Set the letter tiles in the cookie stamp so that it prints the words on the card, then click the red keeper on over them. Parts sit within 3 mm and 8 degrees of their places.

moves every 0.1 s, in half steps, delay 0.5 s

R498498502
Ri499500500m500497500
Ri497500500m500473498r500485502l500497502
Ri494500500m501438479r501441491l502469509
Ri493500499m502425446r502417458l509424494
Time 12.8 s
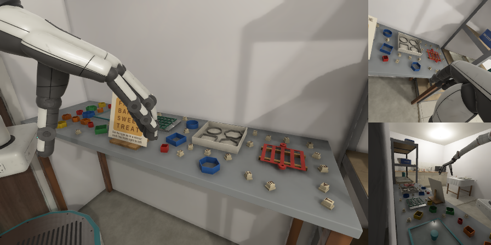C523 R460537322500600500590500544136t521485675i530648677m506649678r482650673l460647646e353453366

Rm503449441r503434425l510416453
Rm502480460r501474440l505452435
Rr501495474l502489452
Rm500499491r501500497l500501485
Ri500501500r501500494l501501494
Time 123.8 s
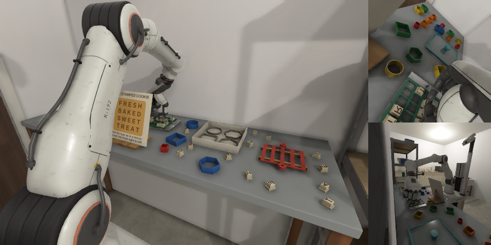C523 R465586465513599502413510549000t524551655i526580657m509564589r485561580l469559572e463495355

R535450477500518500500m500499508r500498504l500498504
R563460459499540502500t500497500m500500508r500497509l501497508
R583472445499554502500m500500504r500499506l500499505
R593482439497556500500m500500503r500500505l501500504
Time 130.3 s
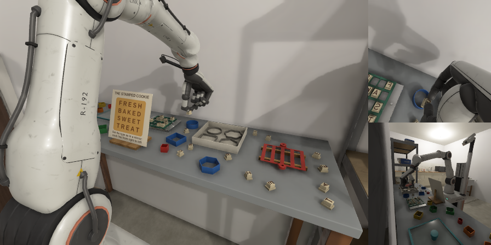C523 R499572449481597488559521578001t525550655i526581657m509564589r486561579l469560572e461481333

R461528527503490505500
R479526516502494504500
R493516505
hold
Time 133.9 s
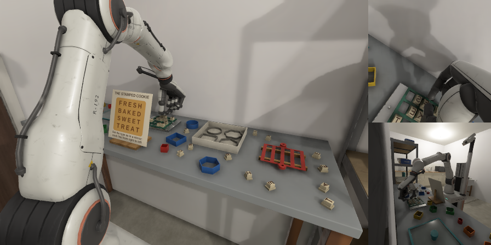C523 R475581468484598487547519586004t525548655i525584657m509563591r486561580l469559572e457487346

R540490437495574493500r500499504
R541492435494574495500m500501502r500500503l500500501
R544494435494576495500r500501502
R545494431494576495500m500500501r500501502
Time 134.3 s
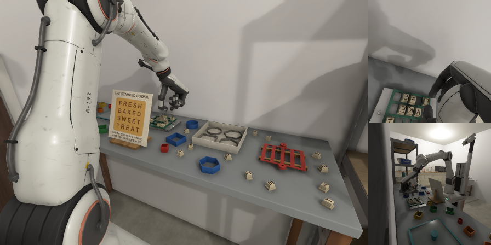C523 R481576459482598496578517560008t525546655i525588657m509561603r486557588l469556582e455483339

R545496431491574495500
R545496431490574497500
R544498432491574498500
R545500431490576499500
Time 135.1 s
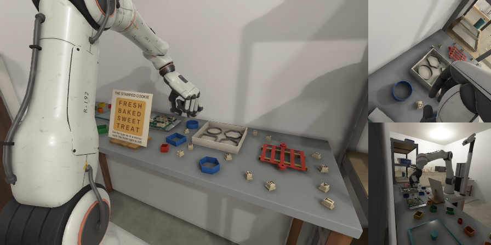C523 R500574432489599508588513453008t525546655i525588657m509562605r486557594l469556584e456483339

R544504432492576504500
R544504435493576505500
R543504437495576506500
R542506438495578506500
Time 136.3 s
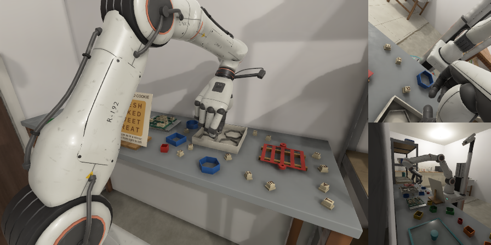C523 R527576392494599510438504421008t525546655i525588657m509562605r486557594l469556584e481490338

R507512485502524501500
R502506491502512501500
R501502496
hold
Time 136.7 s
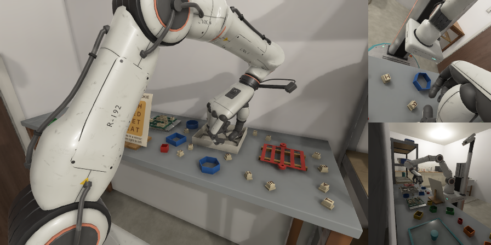C523 R532579384495599512409500459008t525546655i525588657m509562605r486557594l469556584e487489332

R498498499
R497500500
R497514500501502498500
R497528503501504498500
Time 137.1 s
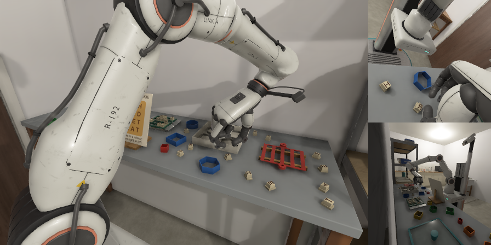C523 R534581383495599514404499471008t525546655i525588657m509562605r486557594l469556584e487489329

R499532502
R498526499t500502500i501497500
R498522499500500500500i501497499r500500499l501500500
R498516499r499500500
R500508497t499504500i500495500
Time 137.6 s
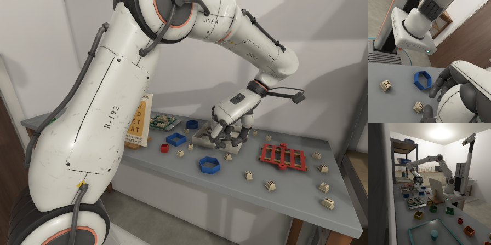C523 R533583383496599514404500471008t525546655i525588657m509562605r486557594l469556584e488489330

R500502497
R498500499t500504500i500495500
Rt500504500i501495500r501500500
Rt500499499i500499499
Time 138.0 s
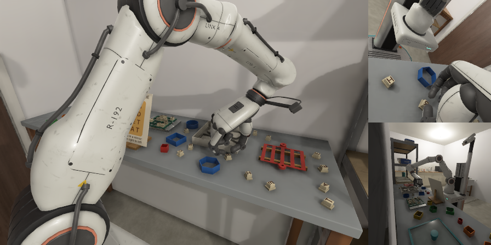C523 R533589383496599514404500472005t525547655i526586657m509562605r486557594l470556584e489490331

Rt500502498i500497498m500500499r500500499l500500499
R498496499t501505497i501495497m500500495r500500496l500500496
R498476499t500506497r500500496l501501496
R499454502500496500500t500504498i501497498m500500495r500500496l501501496
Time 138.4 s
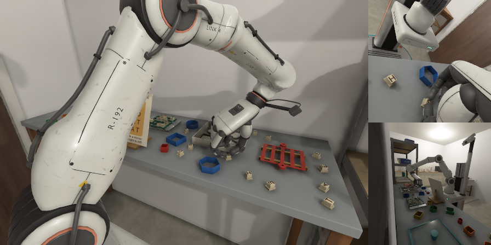C523 R533590383496599514404500472000t525550655i526582657m509562605r485557594l470556584e489490330

R496450507501474498500t500503499i500498499m500500496r500500496l501501497
R491462514501450498500t500504498i500497498m500500496r500500496l500501497
R486472520503436500500i500496498m500500496r500501496l500501497
R485480524503428500500t501505498i501495498m500500496r500501496l500501497
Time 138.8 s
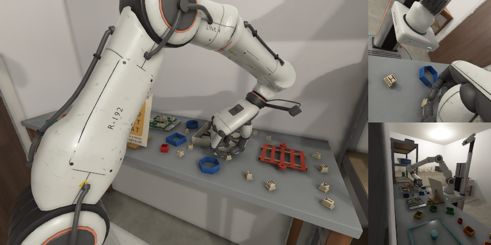C523 R533589383496599514404500472001t525549655i526581657m509562602r486557591l470556582e489490330

R484484526503424500500t501506497m500500496r500501496l500501497
R482488527503426500500t501507497i501494497m500501496l500501497
R481490529502426501500r499502498
R483490530502424501500t501508497i501492497m500502498r499502498l500501498
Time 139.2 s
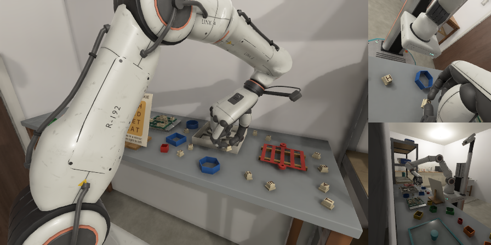C523 R532580385493599515414502449001t524550655i526581656m509562596r486557586l470558577e486490333

R480490533502424501500
R479490534503424503500m500501499r500502498
R479490534503424503500
R478490536503424503500
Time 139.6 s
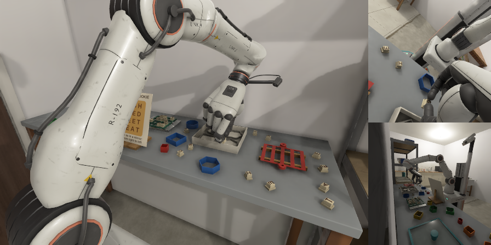C523 R528577391485598512454504412001t524550655i526581657m509562591r486558582l469559573e481490340

R476492538502426501500
R474494541502426501500
R472494542502424504500
R471494541502426504500
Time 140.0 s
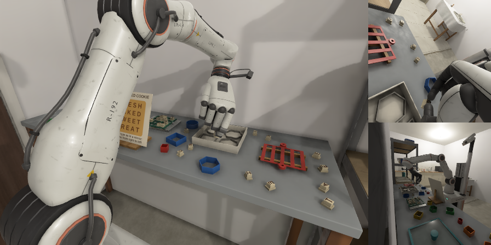C523 R524575398478598503510506401002t524549655i526581657m509564589r486560579l469560572e474489343

R470492542500426503500
R468494544500426503500
R469496547500426503500
R466496547502424504500
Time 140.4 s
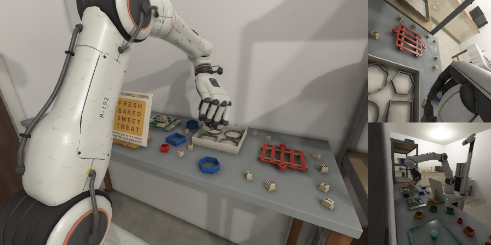C523 R519574405477597493557507418002t524549655i526580657m509564589r486561579l469560572e468487342

R464496549500424503500
R463496547500426503500
R460498550500426503500
R458498553500428503500
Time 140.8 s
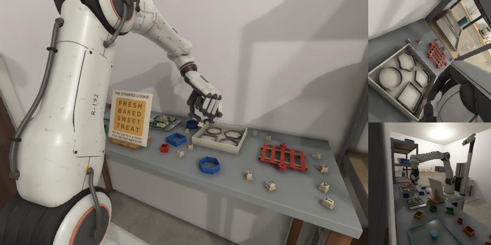C523 R513573415483596477594509467002t524549655i526580657m509564589r486561579l469560572e460484339

R455498556500428503500
R451500561500428503500
R448502568499430502500
R444506576502440501500
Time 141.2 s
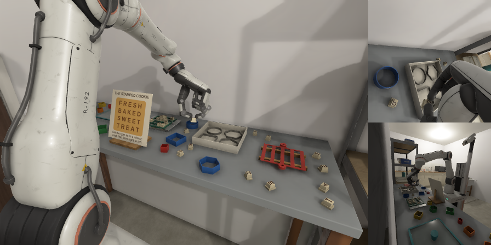C523 R506572426496595468597512523002t524549655i526580657m509564589r486561579l469560572e456481334

R440508583503462503500
R439514588503482503500
R447524578503494503500
R460528560
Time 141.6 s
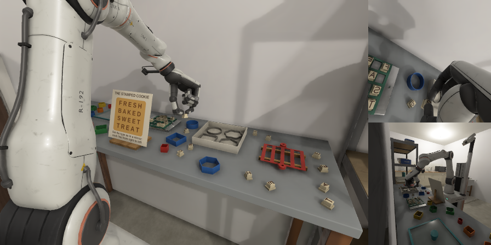C523 R497572439514594468570514570002t524549655i526580657m509564589r486561579l469560572e453481334

R472528539
R485526521
R494516508
Rt501507497i501494496
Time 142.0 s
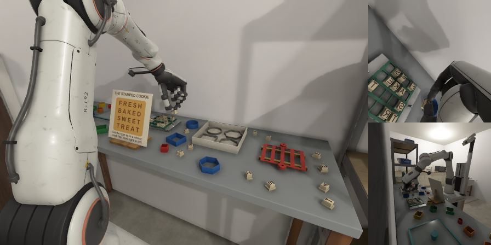C523 R486574455522593471550515585002t524549655i526580657m509564589r486561579l469560572e452485343

Rt501505498i501496497
Rt501504498i501497498m500499501r499500501l501499501
Rm500499502r500500502l501499502
Rm500499503r500499502
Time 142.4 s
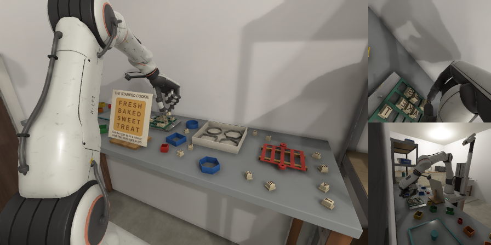C523 R479581466521593471549515586002t524549655i526580657m509564589r486561579l469560572e450491352

R503498497t500504498l501499502
hold
R503498497
hold
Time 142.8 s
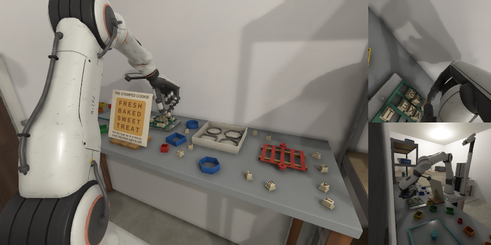C523 R479581466521594472549515586001t525549655i526581657m509563590r486561580l469559572e450491352

hold
hold
R500504497503502503500
R501512498506504505500
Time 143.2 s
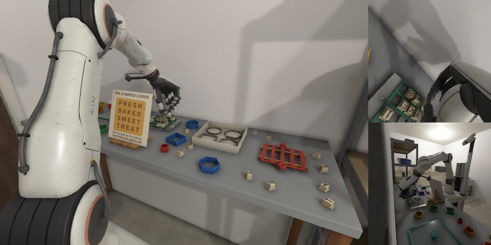C523 R479581466521594472550514586001t525549655i526581657m509563592r486560582l469558574e450491352

R503514497
R501510498503502500500
R500508497
R500506497
R499502502
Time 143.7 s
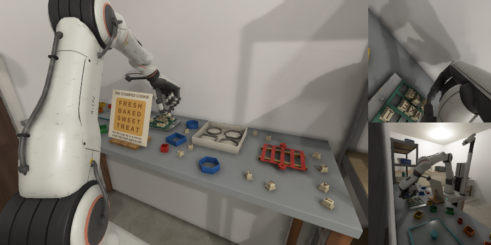C523 R479583466519595474551514585001t525549655i526581657m509563592r486560582l469558574e451491352

R499500504
R499500502502500501500
R500500497503500503500
R502500494510500506500
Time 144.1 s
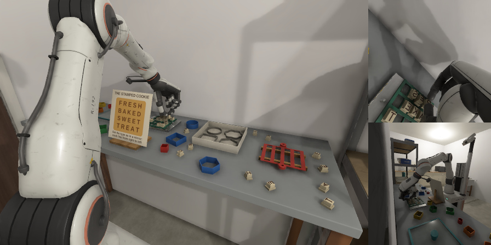C523 R479585466518595475551513585001t525549655i526581657m509563592r486560582l469558574e451491352

R502500491516500509500
R504498493513500506500
Rt501504498
hold
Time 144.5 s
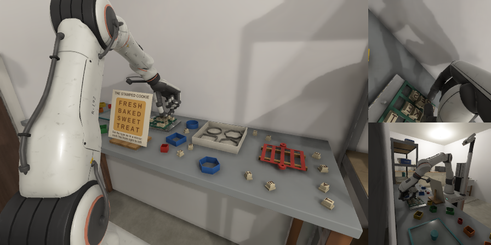C523 R479585467518595475551512585001t525549655i526581657m509563592r486560582l469558574e451491352

hold
Rt500503499i500497499
R501498498500502500500t500501500i500499500
R501498498500504500500t500499500i500501500
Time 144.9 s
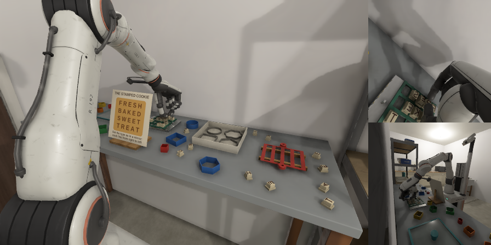C523 R479586466514598483551508586001t525549655i526581657m509563592r486560582l469558574e452488348

R500494497
R500474497500500503500t500499500
R498456499498498509500t500497500i499505500m500499505r500499503l500499502
R497460503492504525500t500498500m500500508r500499505l500499505
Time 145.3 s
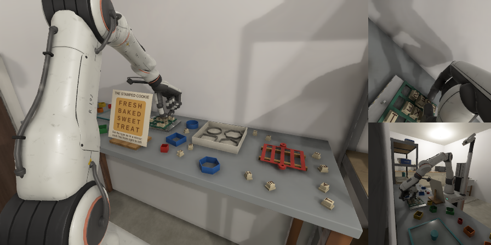C523 R479586466514598483551508586001t525549655i526581657m509563592r486560582l469558574e452488348

R492480506488512539500m500500509r500499505l500499504
R494494508489512538500m500500503
R495498506492506528500m500500503r500500503l500500502
R497498500497504516500m500500503r500500503l501500502
